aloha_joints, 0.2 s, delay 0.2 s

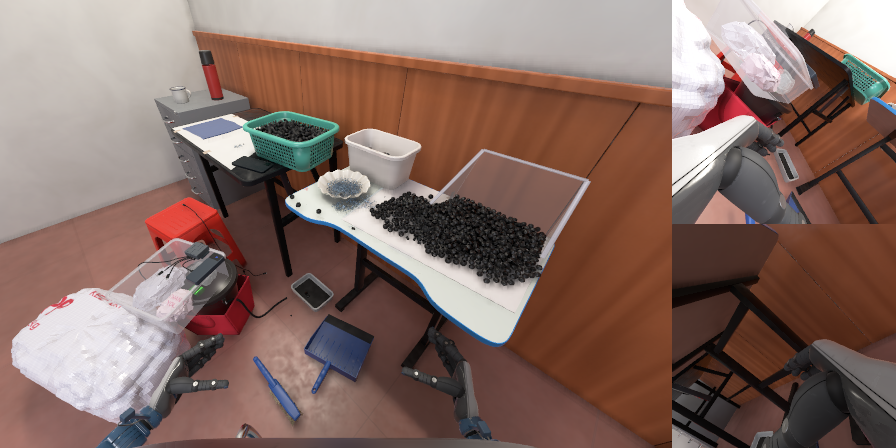R joints -34 21 -5 102 16 18 85, 493 -268 335, 68 72 -12, 73 -69 -1, 136, tips 21 -15 175, 30 148 177, 6 149 178, -18 150 173, -40 147 146. L joints -25 44 -15 84 6 34 116, 489 376 285, 42 -90 -14, -90 -43 10, 136, tips 21 15 175, 30 -148 177, 6 -149 178, -18 -150 173, -40 -147 146. Torso joints 36. Head 0 40. Camera 136 1 1160, 76 0 -64, 0 -100 0
[-0.433, 0.762, -0.270, 1.466, 0.099, 0.599, 2.017, 1.00, 0.021, 0.015, 0.175, 0.030, -0.148, 0.177, 0.006, -0.149, 0.178, -0.018, -0.150, 0.173, -0.040, -0.147, 0.146, -0.586, 0.362, -0.089, 1.780, 0.287, 0.318, 1.488, 1.00, 0.021, -0.015, 0.175, 0.030, 0.148, 0.177, 0.006, 0.149, 0.178, -0.018, 0.150, 0.173, -0.040, 0.147, 0.146, 0.036, 0.000, 0.700]

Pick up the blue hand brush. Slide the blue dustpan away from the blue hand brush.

[-0.392, 0.785, -0.327, 1.463, 0.027, 0.603, 1.967, 0.95, 0.021, 0.008, 0.176, 0.030, -0.141, 0.178, 0.006, -0.141, 0.178, -0.018, -0.142, 0.173, -0.040, -0.142, 0.149, -0.546, 0.374, -0.150, 1.738, 0.221, 0.371, 1.425, 0.95, 0.021, -0.008, 0.176, 0.030, 0.141, 0.178, 0.006, 0.141, 0.178, -0.018, 0.142, 0.173, -0.040, 0.142, 0.149, 0.036, -0.001, 0.700]
